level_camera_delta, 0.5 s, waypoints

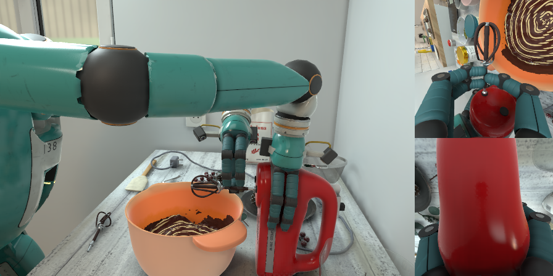R 128 287 548, -10 100 1, -11 0 -99, 71, tips 0 -43 146, 12 43 147, -12 46 147. L 46 238 529, -8 64 -77, 9 77 63, 0, tips 0 10 130, 12 -5 131, -12 -5 131. Base. Camera 1195, 0 27 96, 100 0 0

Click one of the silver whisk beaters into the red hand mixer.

R498506502500501500485t500543486i500466492m500464493 L496500505500499499500t500479482i500518485m500519486 B500500500
